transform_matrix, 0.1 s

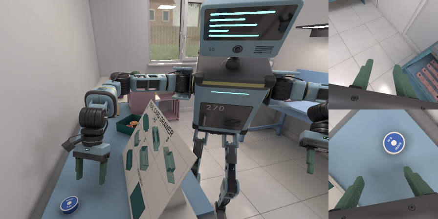R 621 -476 82, 32 0 -95, 0 -100 0, 79. L 486 248 145, 68 -20 -70, -28 -96 0, 40. Base. Camera 968 -133 509, -90 -22 -38, -24 97 1
right matrix: 0.946 -0.001 0.323 0.621 -0.003 -1.000 0.004 -0.476 0.323 -0.005 -0.946 0.082; gripper: 0.079
left matrix: 0.675 -0.281 0.683 0.486 -0.195 -0.960 -0.202 0.248 0.712 0.003 -0.702 0.145; gripper: 0.040
base: 0.000 0.000 0.000

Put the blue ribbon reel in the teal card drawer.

right matrix: 0.935 -0.090 0.343 0.652 -0.086 -0.996 -0.027 -0.493 0.344 -0.004 -0.939 0.086
